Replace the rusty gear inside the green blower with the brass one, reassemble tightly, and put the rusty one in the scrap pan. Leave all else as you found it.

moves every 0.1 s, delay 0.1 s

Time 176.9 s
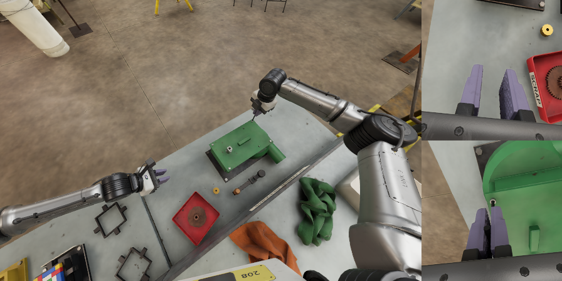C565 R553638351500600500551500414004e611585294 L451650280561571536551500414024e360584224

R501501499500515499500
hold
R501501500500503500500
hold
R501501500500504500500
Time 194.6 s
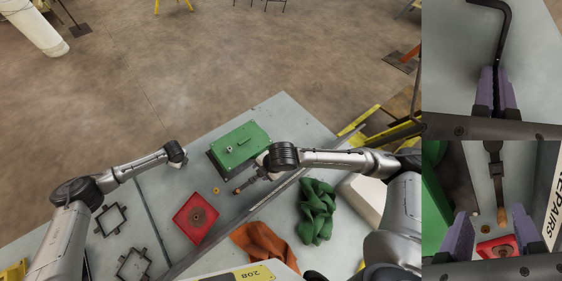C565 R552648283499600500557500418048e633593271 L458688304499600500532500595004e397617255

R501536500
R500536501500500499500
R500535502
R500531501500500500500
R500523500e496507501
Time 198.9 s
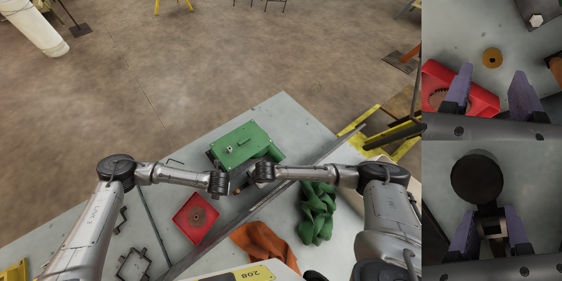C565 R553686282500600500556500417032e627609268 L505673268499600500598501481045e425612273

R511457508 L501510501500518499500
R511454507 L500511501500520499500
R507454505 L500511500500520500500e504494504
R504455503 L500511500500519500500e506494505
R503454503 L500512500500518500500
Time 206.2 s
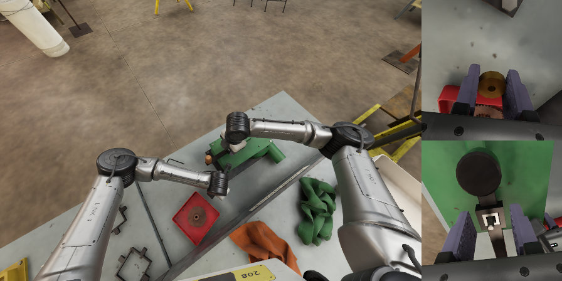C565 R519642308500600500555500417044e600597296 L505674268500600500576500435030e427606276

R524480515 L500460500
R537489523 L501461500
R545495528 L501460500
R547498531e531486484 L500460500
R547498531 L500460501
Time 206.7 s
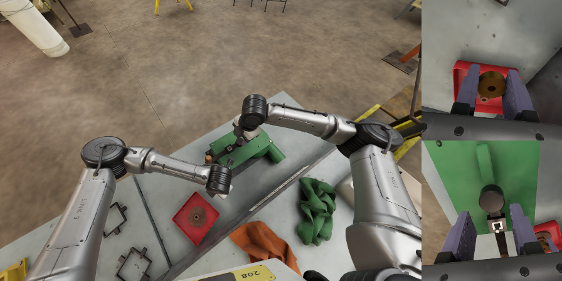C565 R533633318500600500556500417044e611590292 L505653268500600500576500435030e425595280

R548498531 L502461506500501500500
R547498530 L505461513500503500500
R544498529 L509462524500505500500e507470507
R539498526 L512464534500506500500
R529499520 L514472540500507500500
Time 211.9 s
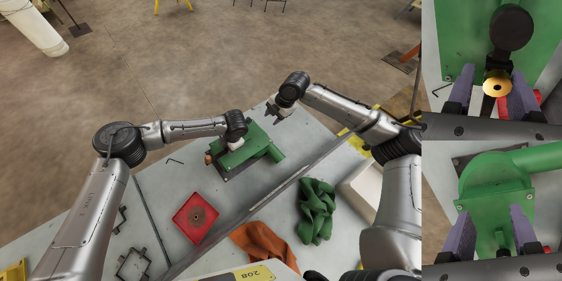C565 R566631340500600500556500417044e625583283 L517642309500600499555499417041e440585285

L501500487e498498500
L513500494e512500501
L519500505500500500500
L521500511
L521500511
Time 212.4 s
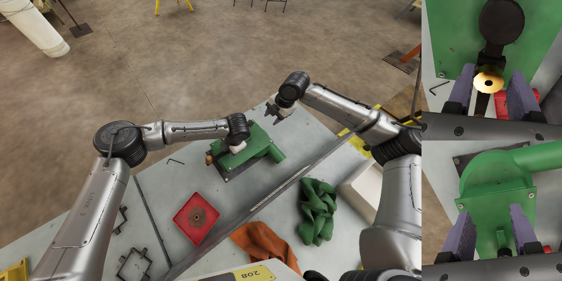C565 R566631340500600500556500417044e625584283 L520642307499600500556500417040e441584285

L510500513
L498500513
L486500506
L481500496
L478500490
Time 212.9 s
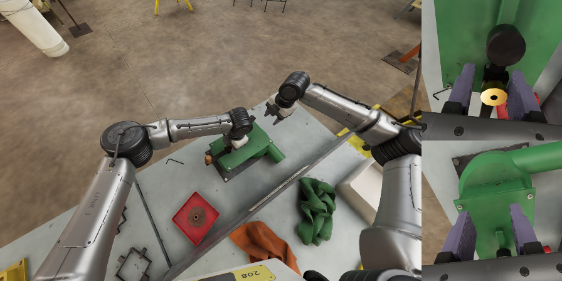C565 R566631340500600500556500417044e625584283 L521642311500600500555499417041e445585286

L478500489
L489500487
L502500487
L514500494e513496502
L519500505e520497502
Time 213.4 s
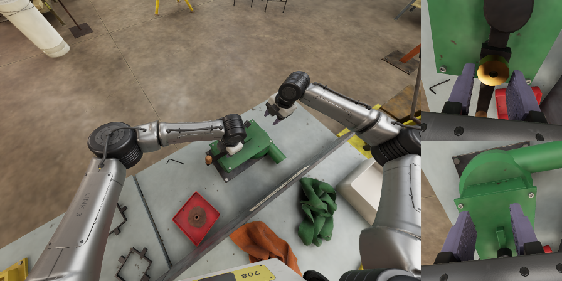C565 R566631340500600500556500417044e625584283 L516642305500600500555500417041e437585285

L522499510
L521500511
L511500513
L497500514
L486500506
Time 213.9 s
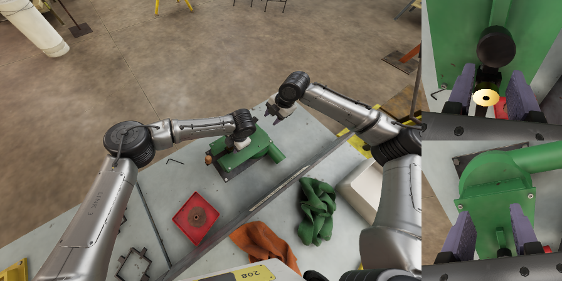C565 R566631340500600500556500417044e625584283 L523642311500600500555500417040e446585286

L481500495
L478499491
L479499489
L489500488
L501500487
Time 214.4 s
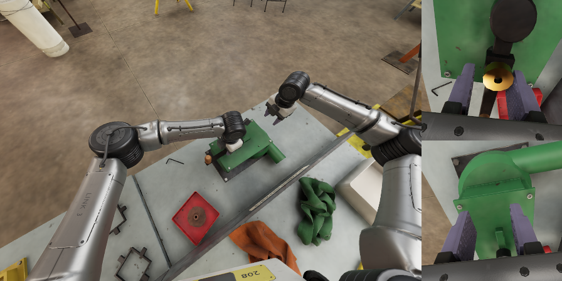C565 R566631340500600500556500417044e625584283 L515642307500600500555500417040e438585285

L513500494
L519500504e519497502
L521500510
L521500511
L511500513
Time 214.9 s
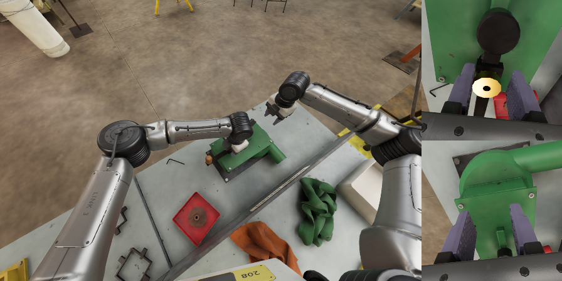C565 R566631340500600500555500417044e625584283 L521642308499600500556500417041e443584286

L498500514
L485500506
L480499495
L478500490
L479499490
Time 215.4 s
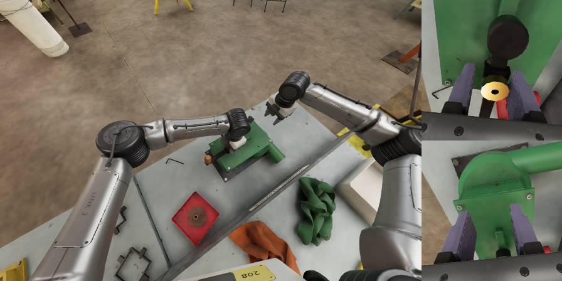C565 R566631340500600500555500417044e625583283 L518642310500600500555499417041e442584286

L489500488
L502500487
L513500494
L518500504
L521500510
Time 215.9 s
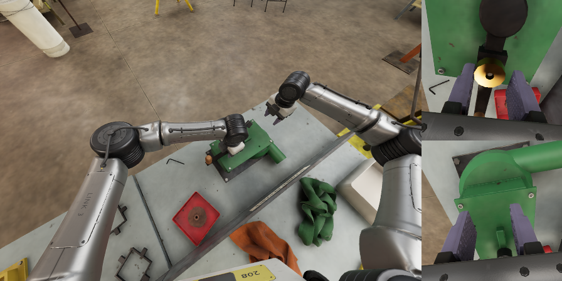C565 R566631340500600500556500417044e625583283 L518642306500600500556500417040e439585285

L520500511e522497501
L511500513
L498499513
L487500506
L481500496
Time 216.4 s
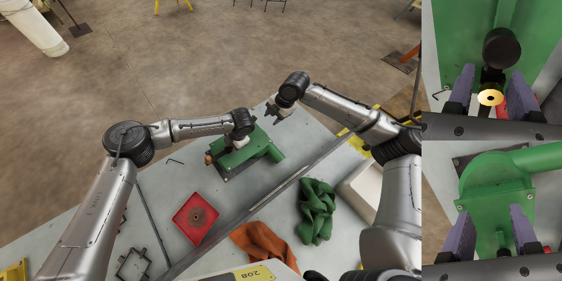C565 R566631340500600500555500417044e625584283 L522642312500600500555500417041e446585286

L478500490
L478500489
L489500487
L502500487
L514500494
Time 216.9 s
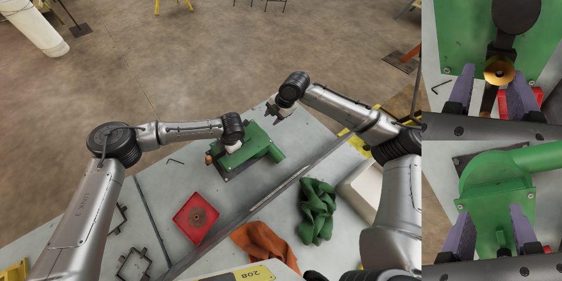C565 R566631340500600500556500417044e625584283 L515642306500600500555500417040e437585285

L518500503
L514500505
hold
hold
hold
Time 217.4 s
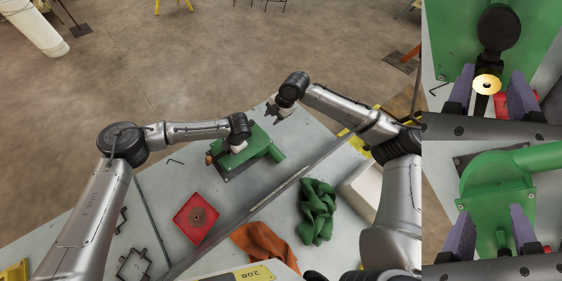C565 R566631340500600500556500417044e625584283 L520643307499600500556500417041e442585285

L510499503
L516499508
L511500513
L499500514e502496501
L486500506
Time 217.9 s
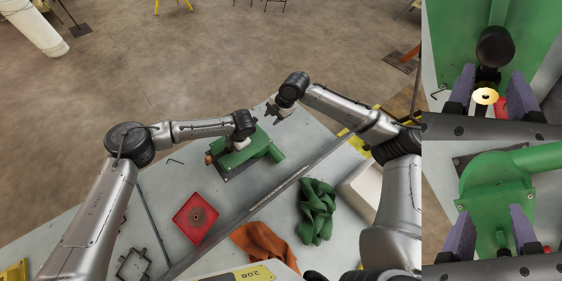C565 R566631340500600500555500417044e625584283 L523643311500600500555500417040e446585285

L480499496
L477500490
L479500489
L489500488
L502500487
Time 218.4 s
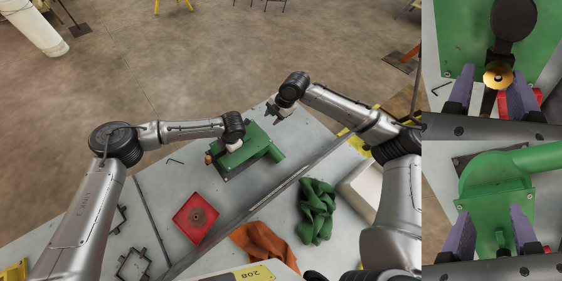C565 R566631340500600500556500417044e625583283 L515642307500600500555500417040e438585285

L513500494
L519500504
L521500510
L521500511
L510500513
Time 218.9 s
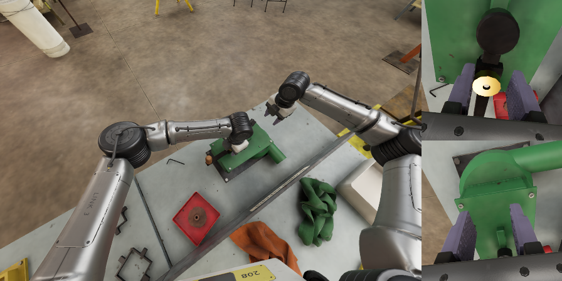C565 R566631340500600500556500417044e625584283 L521643309499600500556500417041e443585285

L498500513
L486499506
L481499496e480496500
L479500490
L478500490
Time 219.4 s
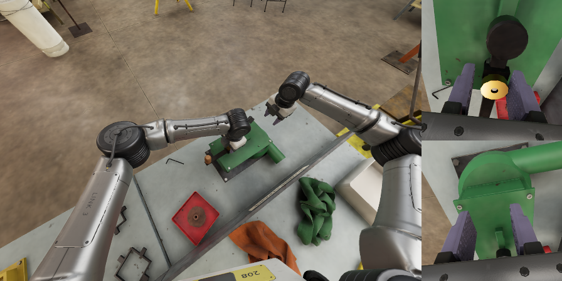C565 R566631340500600500556500417044e625584283 L518642310500600500555500417040e442585286

L489500487
L501500487
L513500494
L519500504
L522500511
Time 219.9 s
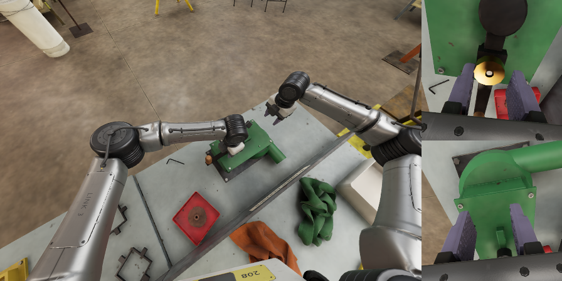C565 R566631340500600500555500417044e625584283 L518643306499600500556500417040e439585285

L521500512
L510500514
L497500514
L486500506
L482499495
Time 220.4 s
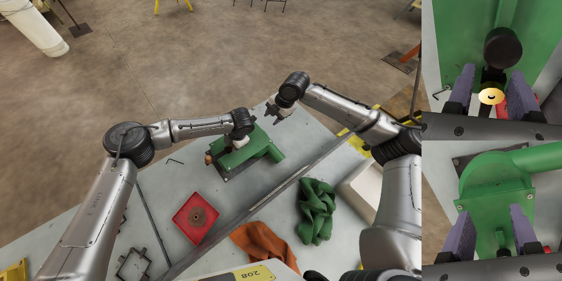C565 R566631340500600500555500417044e625584283 L522643312500600500555500417041e446585285

L478500490e477496500
L478500489
L487500490
L496500492
L508500499
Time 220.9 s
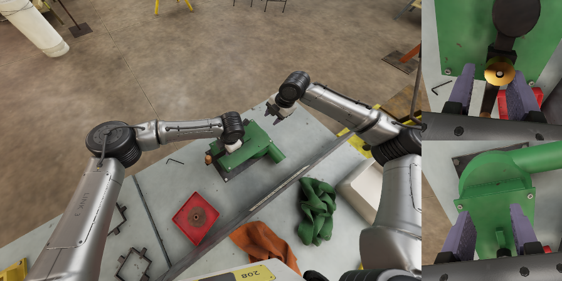C565 R566631340500600500556500417044e625583283 L515642307500600500555500417040e437584285

L516500506
L513500507
hold
hold
hold
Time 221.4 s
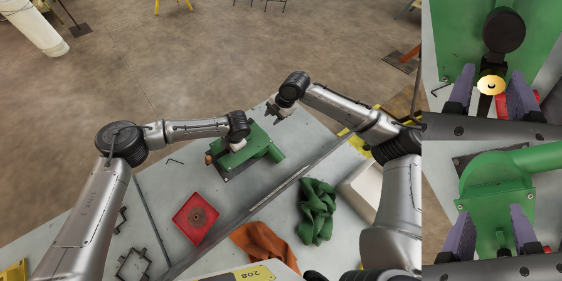C565 R566631340500600500556500417044e625583283 L519642309500600500555500417040e442584285

L500500500500493500500
L500500500500487500460
L500500500500489500500
hold
hold
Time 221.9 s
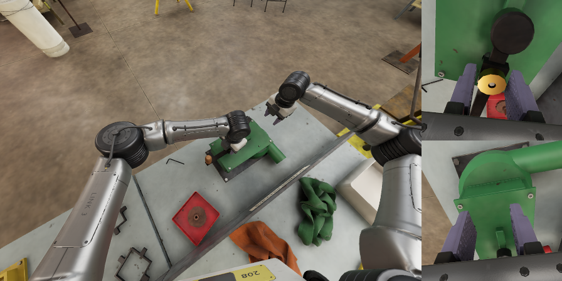C565 R566631340500600500556500417044e625583283 L519642309500600500566500425033e442585285

hold
hold
L500500500500502500500
L500500500500509500500
L500500500500516500500
L500500500500513500500
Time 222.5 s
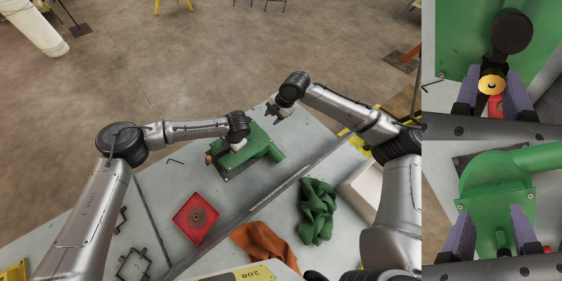C565 R566631340500600500556500417044e625583283 L519642309500600500562500422029e442585285

hold
hold
L500500500500507500500
L500500500500513500500
L500500500500517500500
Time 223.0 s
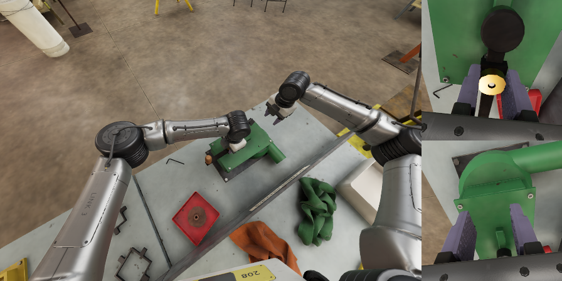C565 R566631340500600500556500417044e625583283 L519642309500600500551500414028e442585285

L500500500500516500500e501495501
L500500500500511500500
hold
hold
L499500500500506500517
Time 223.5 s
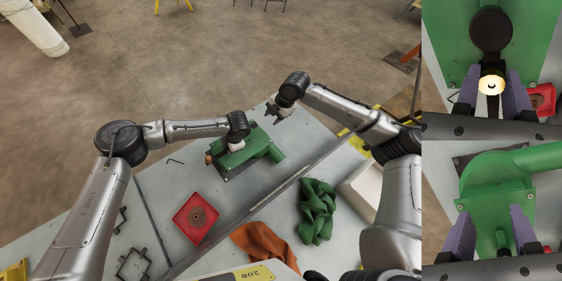C565 R566631340500600500556500417044e625583283 L519642309500600500537500407028e442584286

hold
hold
hold
hold
hold
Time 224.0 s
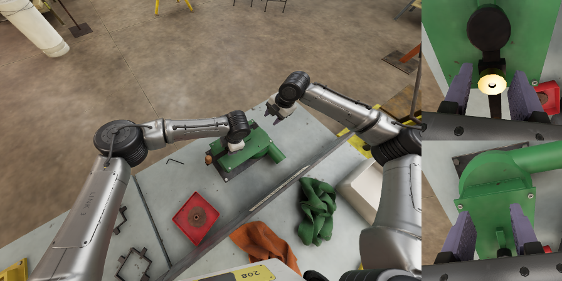C565 R566631340500600500556500417044e625583283 L519642309500600500533500406046e442584286

L500499500
L500494500
L500488500
L498479499500499500500
L494473496500498500500
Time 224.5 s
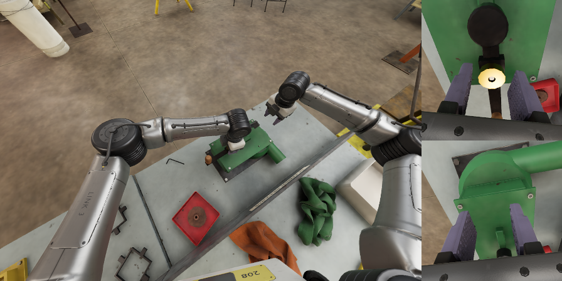C565 R566631340500600500556500417044e625583283 L519639309500600500532500405046e441582286

L484470490500496500500
L474472484500494500500
L467476479500493500500
L464479477500492500500e461484494
L462483475499492500500e458488491
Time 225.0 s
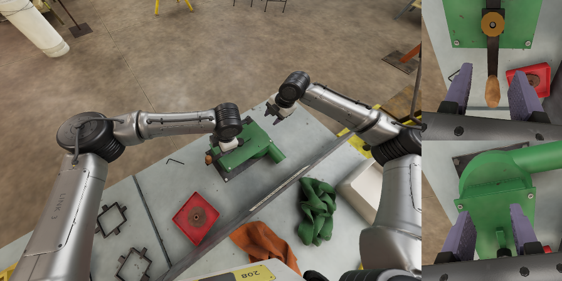C565 R566631340500600500556500417044e625583283 L508625301500600500541500409046e430575285

L461486475499491500500e460491489
L463491476500492500500
L468494479500493501500
L477496485499495501500
L486498490499496500500
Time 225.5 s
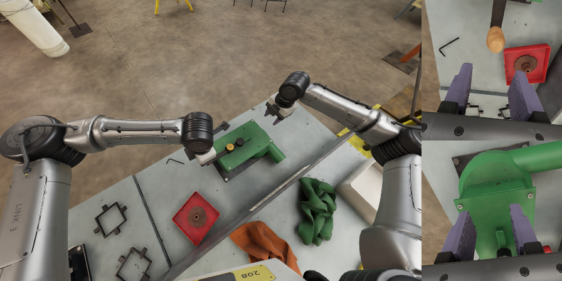C565 R566631340500600500556500417044e625584283 L490619289500600501553501415046e410571280

L494499495
hold
L500500500
hold
hold
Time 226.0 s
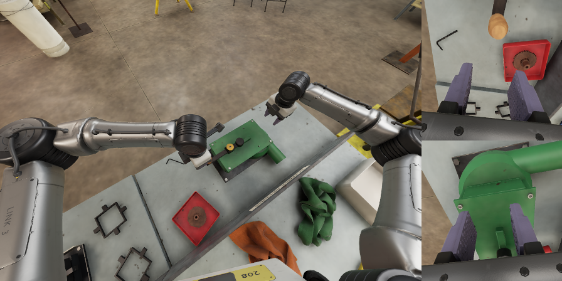C565 R566631340500600500555500417044e625584283 L487619287500600500555500417046e406570278

hold
hold
hold
hold
hold
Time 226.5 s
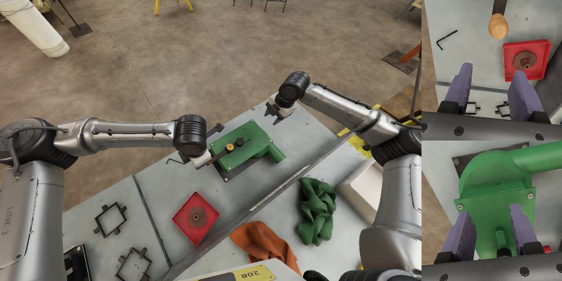C565 R566631340500600500555500417044e625584283 L487619287500600500555500417046e406570278

done
